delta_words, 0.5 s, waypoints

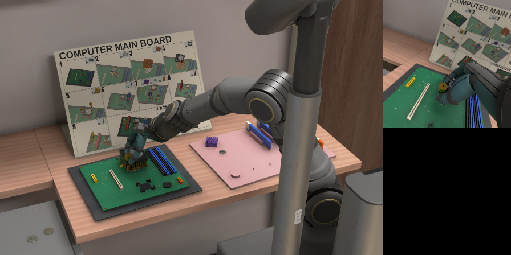R -150 891 1308, -47 87 -17, -33 0 94, 20, tips 12 16 105, 13 62 105, 6 36 62. Base. Camera 1831, 1 52 85, 100 -1 0

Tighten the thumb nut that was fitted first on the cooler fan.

R left 1 up 2 away 1 ccw 14 open 1t500500500i500500500m500500499 B500500500
